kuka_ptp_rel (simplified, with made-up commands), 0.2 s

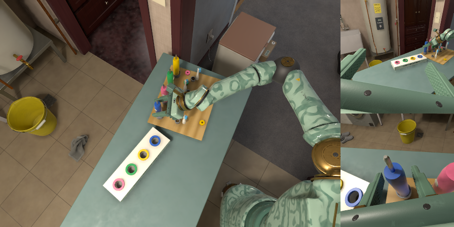R joints 67 76 -68 105 55 -44 -121, 604 -424 959, 81 1 -59, 2 -100 0, 51. L joints 15 62 24 136 -89 53 -42, 427 233 1208, 60 -79 -7, -78 -57 -28, 110. Torso joints 291. Base. Camera 487 -94 1781, 7 -35 -93, -99 -11 -3

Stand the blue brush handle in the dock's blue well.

R: PTP_REL {A1 0.04, A2 0.11, A3 0.00, A4 0.05, A5 0.18, A6 0.02, A7 -0.13}
R: GRIP(10.7)
